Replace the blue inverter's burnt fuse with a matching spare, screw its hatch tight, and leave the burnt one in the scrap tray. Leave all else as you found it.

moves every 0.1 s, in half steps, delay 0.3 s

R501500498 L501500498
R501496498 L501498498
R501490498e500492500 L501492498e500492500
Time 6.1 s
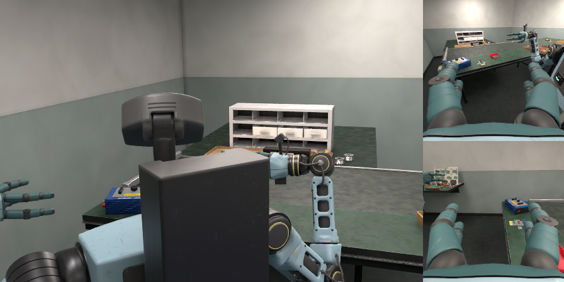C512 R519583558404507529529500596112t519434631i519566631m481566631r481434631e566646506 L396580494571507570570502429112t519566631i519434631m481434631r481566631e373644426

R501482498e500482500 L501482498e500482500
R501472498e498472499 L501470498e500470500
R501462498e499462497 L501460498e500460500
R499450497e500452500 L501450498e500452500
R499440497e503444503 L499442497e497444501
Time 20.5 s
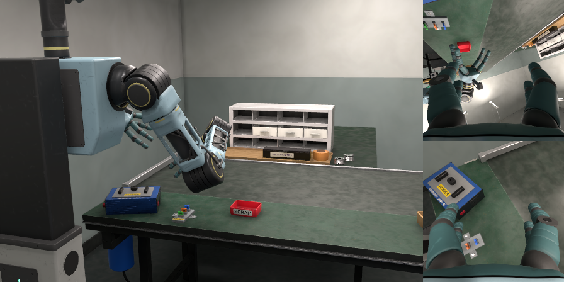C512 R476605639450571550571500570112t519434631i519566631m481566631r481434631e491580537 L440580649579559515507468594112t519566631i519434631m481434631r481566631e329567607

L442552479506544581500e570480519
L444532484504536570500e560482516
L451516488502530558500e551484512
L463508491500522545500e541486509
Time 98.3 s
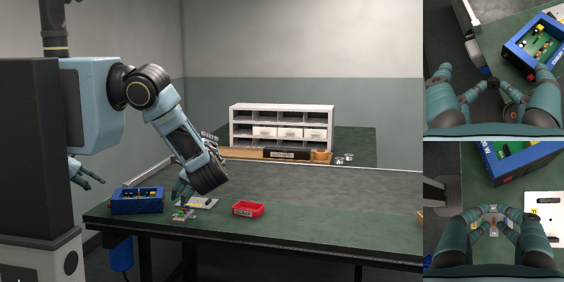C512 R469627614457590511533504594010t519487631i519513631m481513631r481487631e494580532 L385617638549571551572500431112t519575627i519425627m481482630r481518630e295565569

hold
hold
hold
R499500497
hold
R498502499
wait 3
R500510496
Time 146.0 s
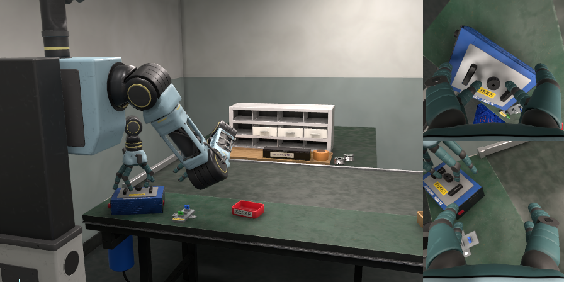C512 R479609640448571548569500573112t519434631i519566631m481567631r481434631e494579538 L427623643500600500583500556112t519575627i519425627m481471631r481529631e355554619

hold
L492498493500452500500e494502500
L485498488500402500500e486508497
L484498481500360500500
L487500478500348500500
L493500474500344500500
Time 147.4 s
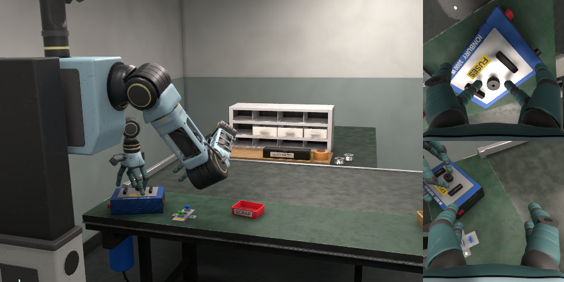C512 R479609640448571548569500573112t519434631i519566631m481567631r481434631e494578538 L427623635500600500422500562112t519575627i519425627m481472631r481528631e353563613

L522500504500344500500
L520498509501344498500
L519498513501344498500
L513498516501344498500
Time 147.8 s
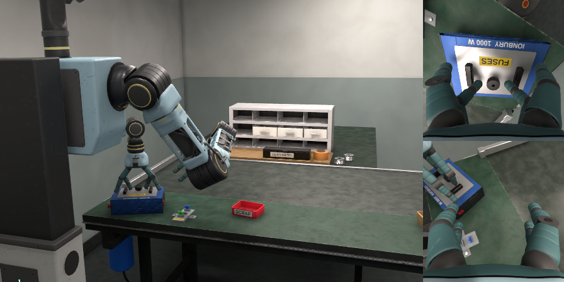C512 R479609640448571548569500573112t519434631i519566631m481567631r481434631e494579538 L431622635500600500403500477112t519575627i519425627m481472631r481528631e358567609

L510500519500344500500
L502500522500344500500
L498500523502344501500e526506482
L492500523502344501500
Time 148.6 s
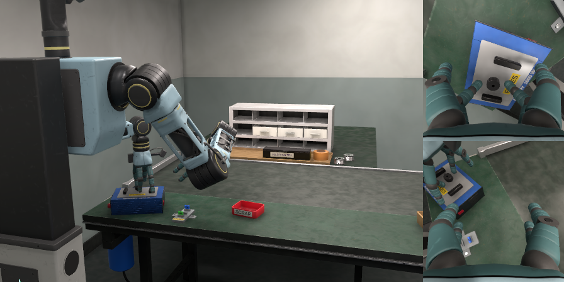C512 R479609640448571548569500573112t519434631i519566631m481567631r481434631e494579538 L434623641500600500544500410112t519575627i519425627m481472631r481528631e368571601

L475500506500344500500
L473500499501344503500e513518464
L474500495501352503500e511518464
L481498493501394503500e509512476
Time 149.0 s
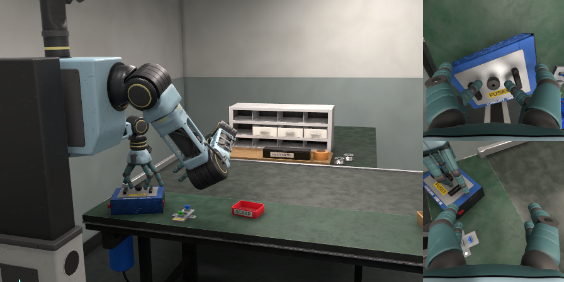C512 R479609640448571548569500573112t519434631i519566631m481567631r481434631e494579538 L431622643501600499597499477112t519575627i519425627m481472631r481528631e371574596

L489498494500442500500
L494500498
hold
hold
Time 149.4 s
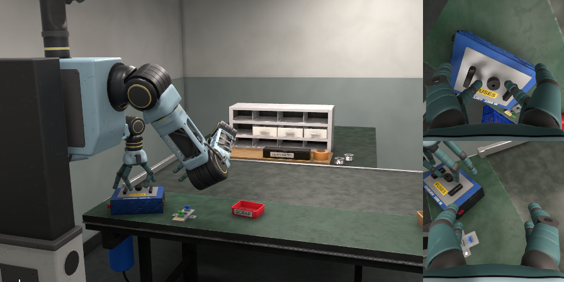C512 R479609640448571548569500573112t519434631i519566631m481567631r481434631e494579538 L427622643500600500586500551112t519575627i519425627m481472631r481528631e373577590

hold
Lm500511501r500491502
Lm500518495r500482495
Lm500518495r500482495
Lm500518494r500482494
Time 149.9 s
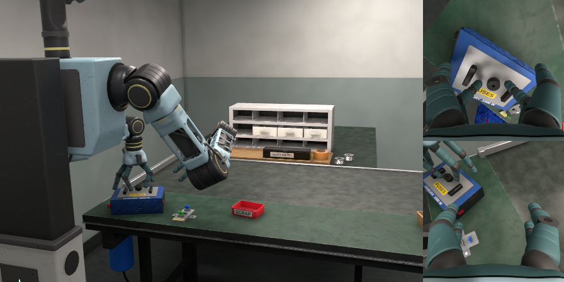C512 R479609640448571548569500573112t519434631i519566631m481567631r481434631e494579538 L427623643500600500584500555112t519575627i519425627m481472631r481528631e373578589

Lm500517493r500483493
Lr500483493
Lm500517493
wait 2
L506498500500550500500
L514498503500600500500
L520498503500640500500
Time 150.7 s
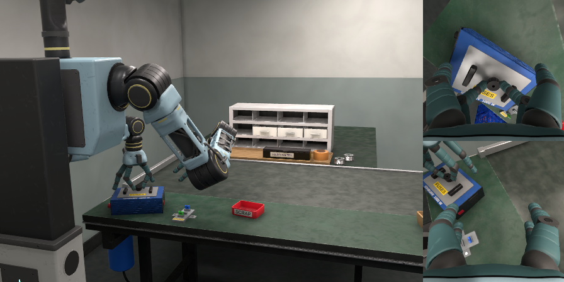C512 R479609640448571548569500573112t519434631i519566631m481567631r481434631e494579538 L427623643500600500584500555112t519575627i519425627m481482630r481518630e373578589

L522498498501652498500
L522498493501654498500e485478539
L521498489501656498500
L517498483500656500500
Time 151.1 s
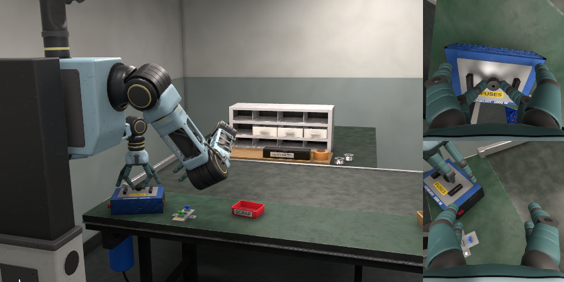C512 R479609640448571548569500573112t519434631i519566631m481567631r481434631e494579538 L429623644499600500600501504112t519575627i519425627m481482630r481518630e372576593

L514498480498656499500
L509498476498656499500
L503498475498654499500
L497498473498654499500
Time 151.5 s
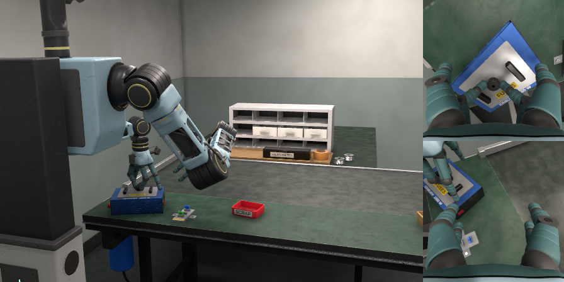C512 R479609640448571548569500573112t519434631i519566631m481567631r481434631e494579538 L433623642499600501565501424112t519575627i519425627m481482630r481518630e370573599

L493498474498656499500e470486529
L487498476498656499500
L482498479500656500500
L478498483500656500500
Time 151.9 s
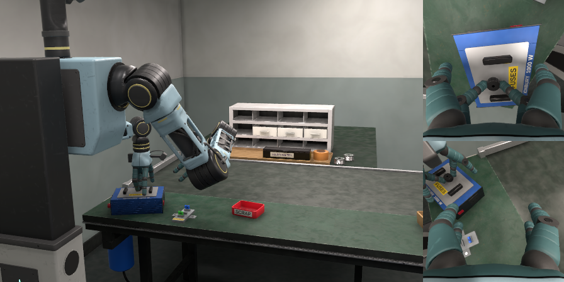C512 R479609640448571548569500573112t519434631i519566631m481567631r481434631e494579538 L434623638500600500482500402112t519575627i519425627m481482630r481518630e367571602

L477498487500656500500
L475498493498656499500
L473498499497654501500
L473498503499654502500
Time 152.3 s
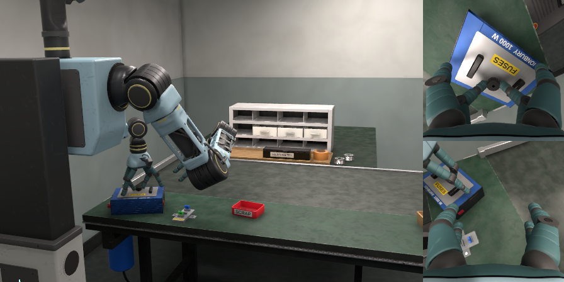C512 R479609640448571548569500573112t519434631i519566631m481567631r481434631e494579538 L432623635500600501412500453112t519575627i519425627m481482630r481518630e361569607

L476498508500656500500
L478498513500656500500
L483498517500656500500
L488498521500656500500
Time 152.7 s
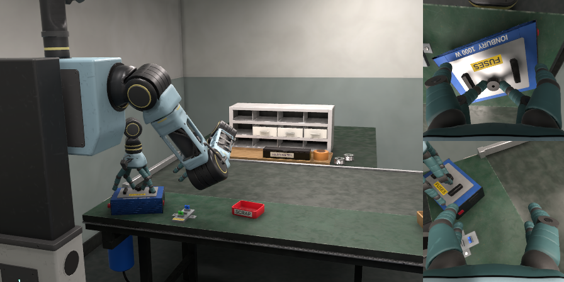C512 R479609640448571548569500573112t519434631i519566631m481567631r481434631e494579538 L428623635500600500408500539112t519575627i519425627m481482630r481518630e355565611

L492498523500656500500
L498498523500656500500
L502498522500656500500
L509498521502656501500
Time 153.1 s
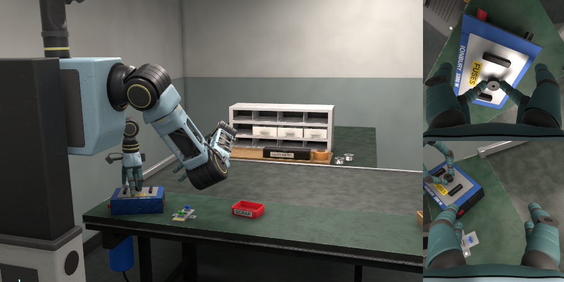C512 R479609640448571548569500573112t519434631i519566631m481567631r481434631e494579538 L425623638500600500473500596112t519575627i519425627m481482630r481518630e352560615

L513496517501648498500e520468514
L509498510501608498500
L505498504
hold
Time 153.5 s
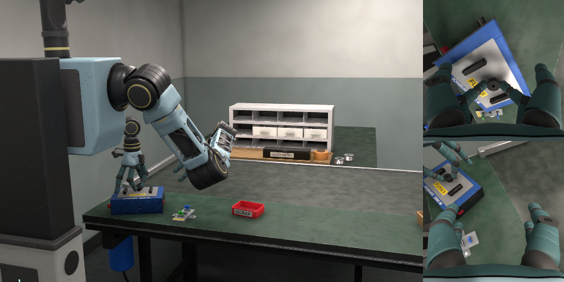C512 R479609640449571548569500573112t519434631i519566631m481567631r481434631e494579538 L426623642500600500558501582112t519575627i519425627m481482630r481518630e354556618

hold
hold
hold
Lm500488500r500512500
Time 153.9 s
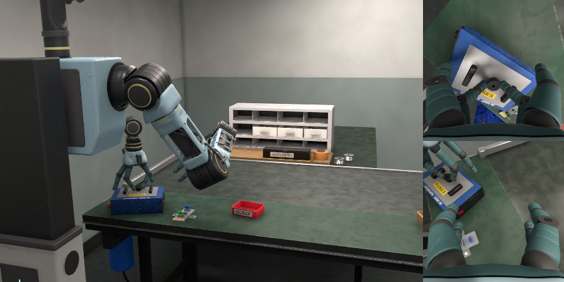C512 R479609640448571548569500573112t519434631i519566631m481567631r481434631e494579538 L427623643500600499583500556112t519575627i519425627m481482630r481518630e355553619

Lm500489500r500511500
Lm500490499r500510499
L498498499m500491500r500509500
Lm500497501r500503501
Lm500500502r500500502
Lm500502501
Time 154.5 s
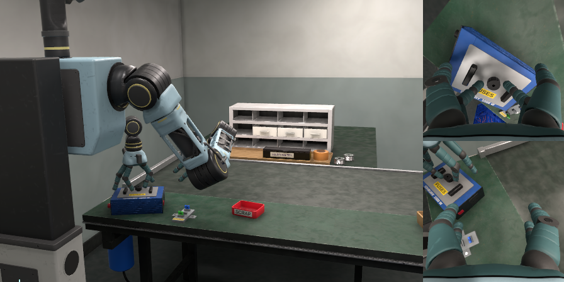C512 R479609640448571548569500573112t519434631i519566631m481567631r481434631e494579538 L427623643500600500583500556112t519575627i519425627m481473630r481527630e355553619

hold
hold
L492498493500452500500
L488498487500402500500
L485500482500362500500
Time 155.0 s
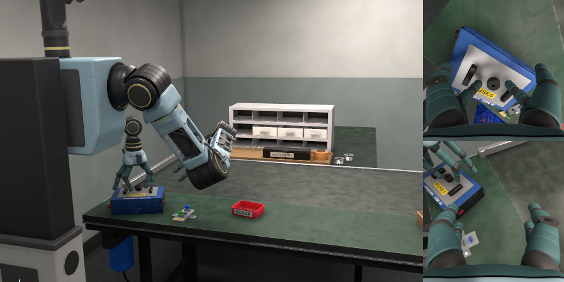C512 R479609640448571548569500573112t519434631i519566631m481567631r481434631e494579538 L427623643500600500583500556112t519575627i519425627m481471631r481529631e355553619

L487500476500348500500
L493500474500344500500
L497498473499344502500
L503498475499344502500
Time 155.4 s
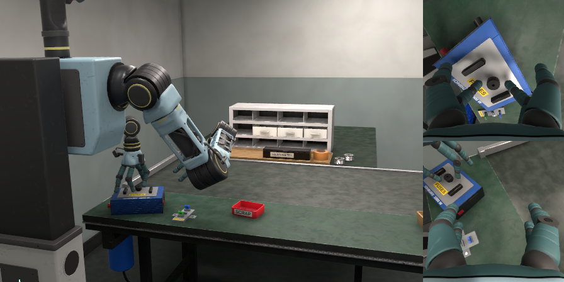C512 R479609640448571548569500573112t519434631i519566631m481567631r481434631e494579538 L425623641500600500543500590112t519575627i519425627m481472631r481529631e353555619

L508500477500344500500
L514500480500344500500
L519500484500344500500e521526478
L519498488500344500500e527524478
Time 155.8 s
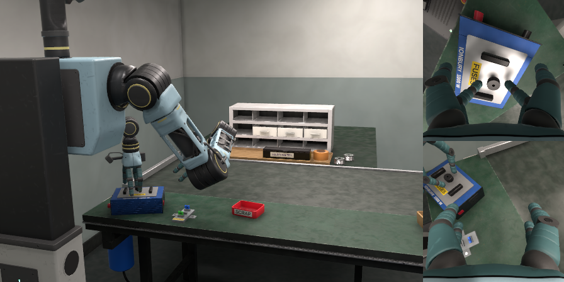C512 R479609640448571548569500573112t519434631i519566631m481567631r481434631e494579538 L425623637500600500456500590112t519575627i519425627m481472631r481529631e352560616

L522498493500344500500e530522477
L522500498500344500500
L523500502500344500500
L521500508500344500500
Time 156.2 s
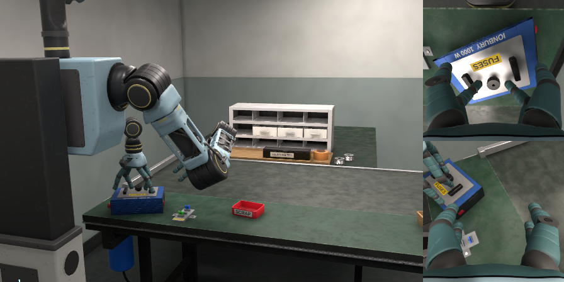C512 R479609640448571548569500573112t519434631i519566631m481567631r481434631e494579538 L428623635500600500402500522112t519575627i519425627m481472631r481529631e355565612

L517498513501344498500
L513498517503344499500
L509500521502344501500
L502500522500344500500
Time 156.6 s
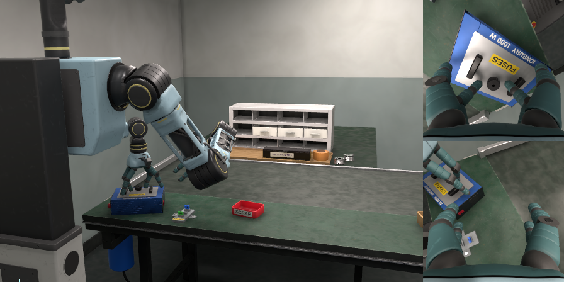C512 R479609640448571548569500573112t519434631i519566631m481567631r481434631e494579538 L433623636500600499422499438112t519575627i519425627m481472631r481529631e361568607

L498500523500344500500e525506479
L492498523502344501500e518508481
L489498519502344501500e516508480
L483498517502344501500
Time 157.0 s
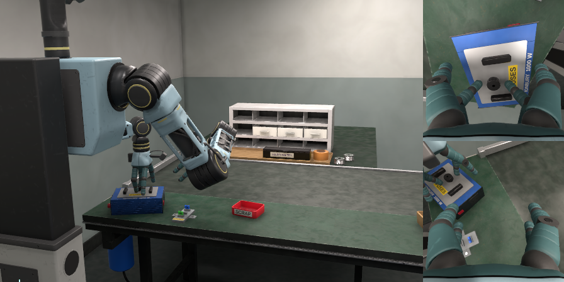C512 R479609640448571548569500573112t519434631i519566631m481567631r481434631e494579538 L434623639500600499500499400112t519575627i519425627m481472631r481529631e367571603

L480500514502346501500
L476500508502346501500
L473500503500346500500
L473498499500344500500
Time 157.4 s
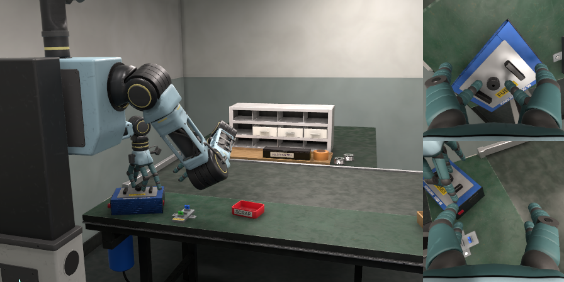C512 R479609640448571548569500573112t519434631i519566631m481567631r481434631e494579538 L432623643500600499578500438112t519575627i519425627m481472631r481529631e370572599

L474498495500352500500e511518464
L481498493501394503500
L489500496501442503500
hold
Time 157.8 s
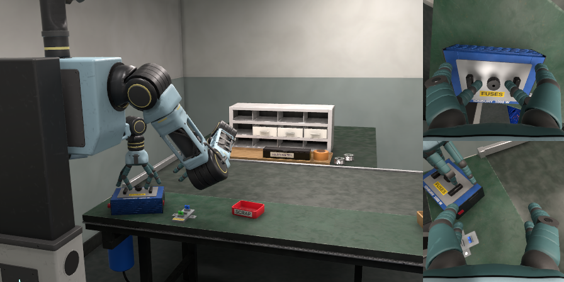C512 R479609640448571548569500573112t519434631i519566631m481567631r481434631e494579538 L429623644501600499598499522112t519575627i519425627m481472631r481529631e372576593

hold
hold
hold
Lm500510501r500489501
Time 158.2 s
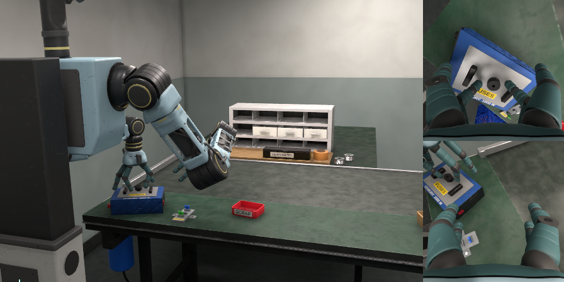C512 R479609640448571548569500573112t519434631i519566631m481567631r481434631e494579538 L427623643500600500584500555112t519575627i519425627m481472631r481529631e373577590

Lm500518496r500482496
Lm500518495r500482495
Lm500518494r500482494
Lm500517493r500483493
Lr500483493
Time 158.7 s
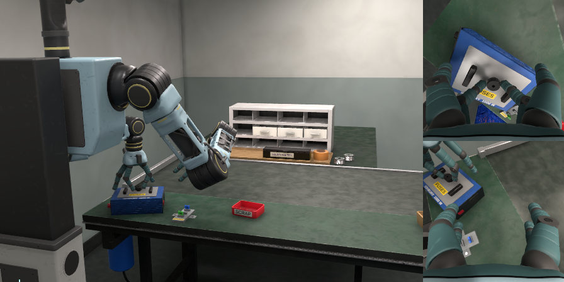C512 R479609640448571548569500573112t519434631i519566631m481567631r481434631e494579538 L427623643500600500584500555112t519575627i519425627m481481630r481519631e373577590

Lm500517493
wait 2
L506498500501550498500
L514498503501600498500
L520498503500640500500
L522498499500652500500
L522498493500654500500e489476541
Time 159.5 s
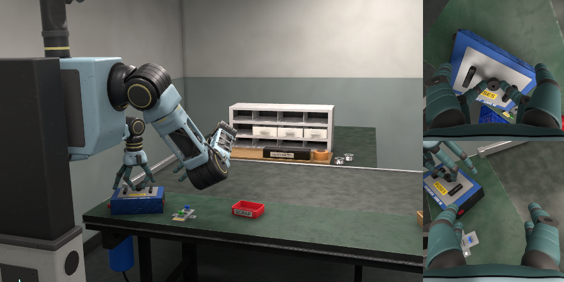C512 R479609640448571548569500573112t519434631i519566631m481567631r481434631e494579538 L427623643500600500590500544112t519575627i519425627m481482630r481518630e372577590

L519498488498656499500e486478538
L517496483498656499500
L514498480498656499500
L509498476499654497500
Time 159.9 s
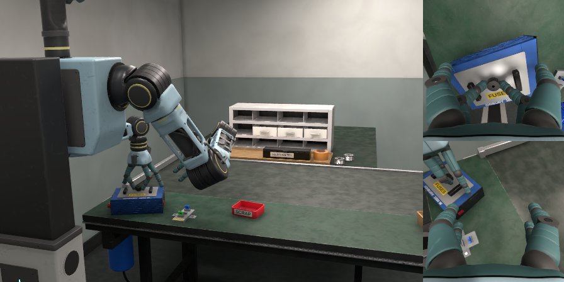C512 R479609640448571548569500573112t519434631i519566631m481567631r481434631e494579538 L431623643499600501592501460112t519575627i519425627m481482630r481518630e371574596

L503498474499654497500
L497496473498656499500
L492498476500656500500
L487498476500656500500e470484529
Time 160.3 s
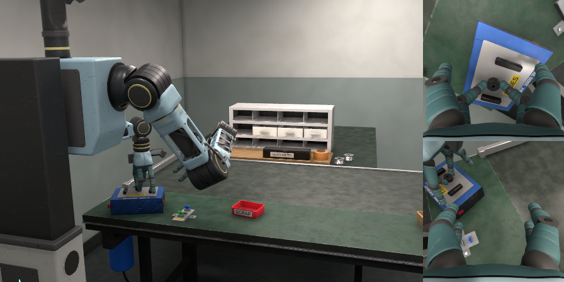C512 R479609640448571548569500573112t519434631i519566631m481567631r481434631e494579538 L434623640500600500527500404112t519575627i519425627m481482630r481518630e368571601

L482498479500656500500e467480531
L478498483498656499500e467478532
L476498489498656499500
L475498493500654500500
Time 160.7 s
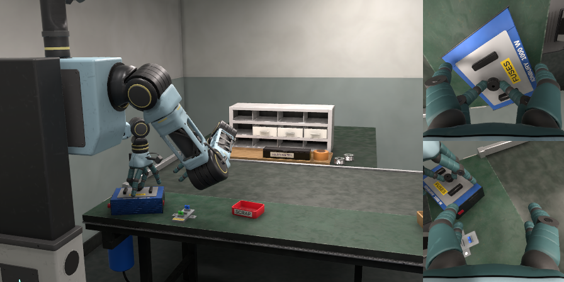C512 R479609640448571548569500573112t519434631i519566631m481567631r481434631e494579538 L433623636500600501441501419112t519575627i519425627m481482630r481518630e364570604

L473496499500654500500
L473498505500656500500
L475498510499656502500
L478498513500656500500
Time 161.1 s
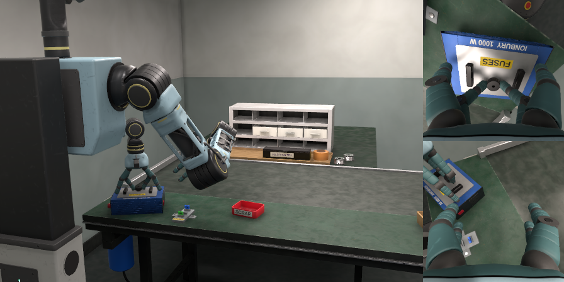C512 R479609640448571548569500573112t519434631i519566631m481567631r481434631e494579538 L430623634501600500400501495112t519575627i519425627m481482630r481518630e357567609

L483498517500656500500
L488498521500656500500
L494498523502656501500
L498496523502656501500
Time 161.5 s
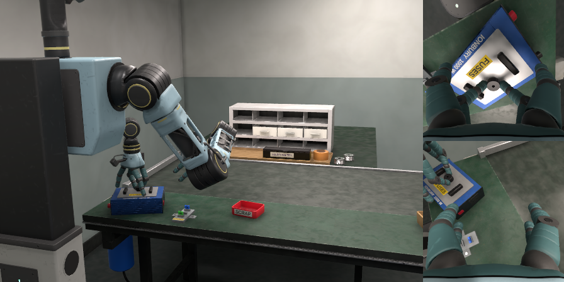C512 R479609640448571548569500573112t519434631i519566631m481567631r481434631e494579538 L426623636500600500434500575112t519575627i519425627m481482630r481518630e353562614

L502498522501656498500
L509498521500656500500
L513498517500648500500
L510496512501606498500
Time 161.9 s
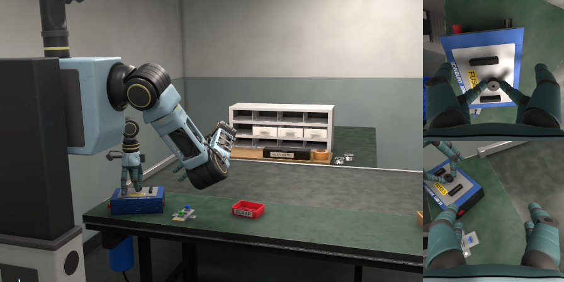C512 R479609640449571548569500573112t519434631i519566631m481567631r481434631e494579538 L425623640500600500517500599112t519575627i519425627m481482630r481518630e352557617

L505498504501558498500
hold
hold
hold
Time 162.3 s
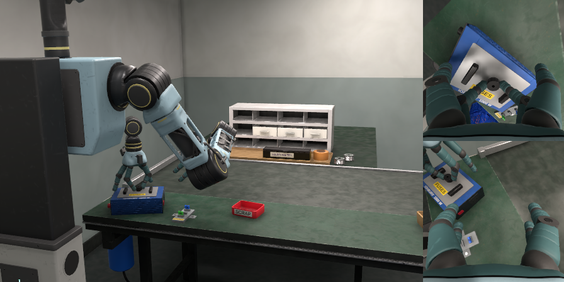C512 R479609640449571548569500573112t519434631i519566631m481567631r481434631e494579538 L427623643500600499580501560112t519575627i519425627m481482630r481518630e355553619

hold
Lm500488500r500512500
Lm500489500r500511500
Lm500490499r500510499
L498498499m500491500r500509500
Lm500497501r500503501
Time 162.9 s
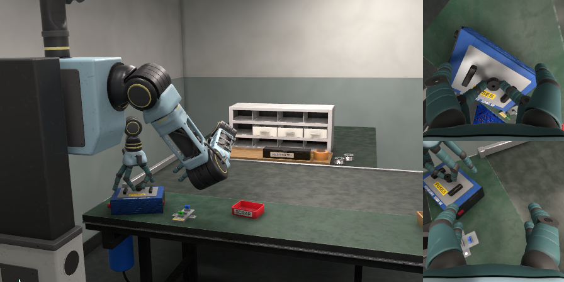C512 R479609640448571548569500573112t519434631i519566631m481567631r481434631e494579538 L427623643500600500583500556112t519575627i519425627m481481630r481519630e355553619

Lm500500502r500500502
Lm500502501r500498501
hold
hold
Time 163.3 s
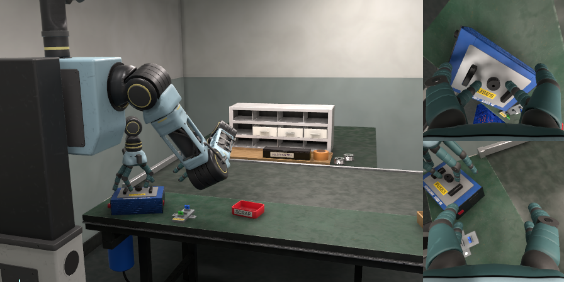C512 R479609640448571548569500573112t519434631i519566631m481567631r481434631e494579538 L427623643500600500583500556112t519575627i519425627m481470630r481530630e355553619

L492498493500452500500
L488498487500402500500e488510498
L484498479500362500500e483516494
L487498476500348500500
L493500474500344500500
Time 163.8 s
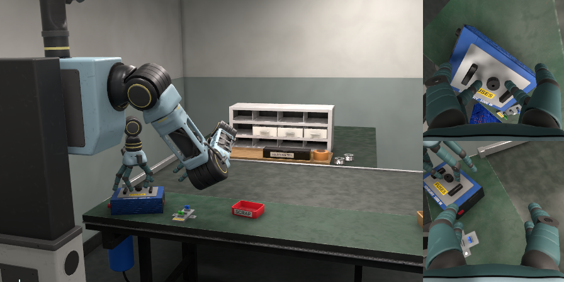C512 R479609640448571548569500573112t519434631i519566631m481567631r481434631e494579538 L427623643500600500575500566112t519575627i519425627m481471631r481529631e355553619

L499500474500344500500
L503500474499344502500
L509500476498344499500
L514500480498344499500
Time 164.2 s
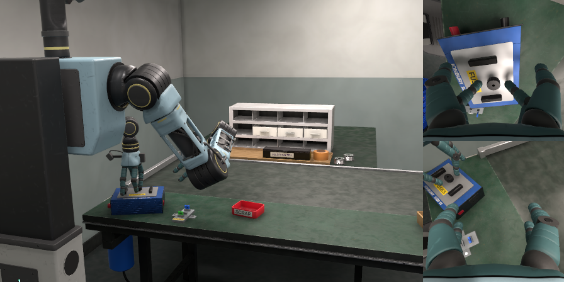C512 R479609640448571548569500573112t519434631i519566631m481567631r481434631e494579538 L425623639500600500500500600112t519575627i519425627m481471631r481529631e352557618

L517498483500344500500
L519498488500344500500
L522498493500344500500
L522500499500344500500e534520476
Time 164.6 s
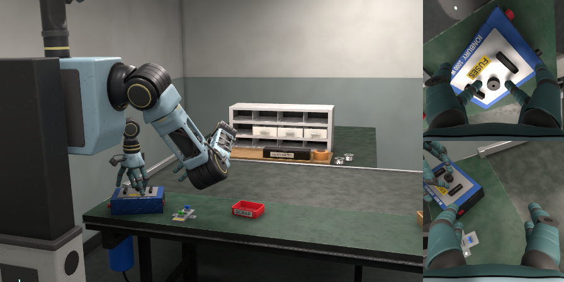C512 R479609640448571548569500573112t519434631i519566631m481567631r481434631e494579538 L427623635500600500422500562112t519575627i519425627m481471631r481529631e353562614

L522500504500344500500e536516477
L520500509500344500500
L519500511500344500500
L513498516500344500500
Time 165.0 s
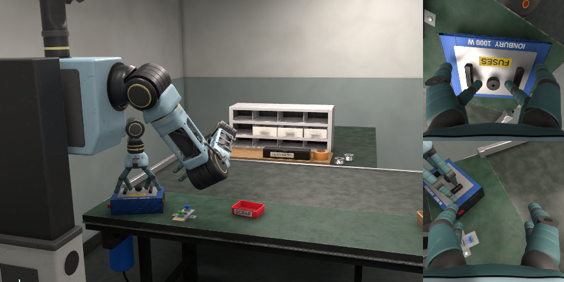C512 R479609640448571548569500573112t519434631i519566631m481567631r481434631e494579538 L431623635500600500403500478112t519575627i519425627m481471631r481529631e358567609

L508498518502344501500
L502498522502344501500
L498500523502344501500
L494500523503344499500
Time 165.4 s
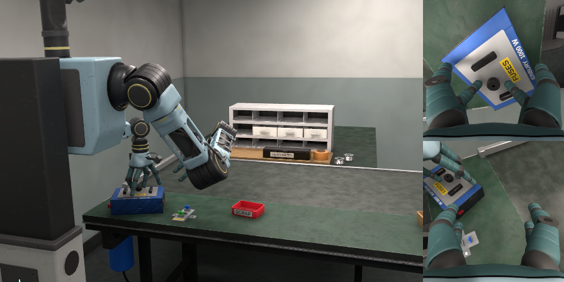C512 R479609640448571548569500573112t519434631i519566631m481567631r481434631e494579538 L434623637500600499457499410112t519575627i519425627m481471631r481529631e364569605

L488500521502346501500e516510480
L483498517502346501500e511512481
L478498513502344501500e508514477
L476498508502344501500
